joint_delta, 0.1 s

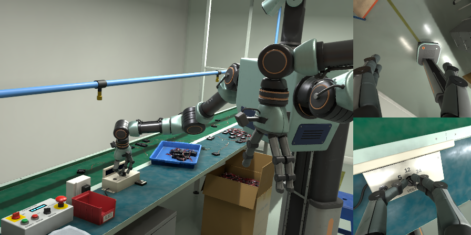R joints 12 47 61 26 -82 132, 393 -676 72, -13 -31 -94, -85 -45 27, 11, tips 0 -17 145, 12 6 146, -12 17 146. L joints 11 116 140 -64 78 -46, 314 326 429, 0 0 -100, 0 -100 0, 126, tips 0 75 145, 12 -74 147, -12 -74 147. Torso joints 771. Camera 763 975 689, -34 -92 -20, -94 33 7

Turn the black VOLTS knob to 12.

R541485454478479556489t500528486i500481489m500478491 L501499500500501501500
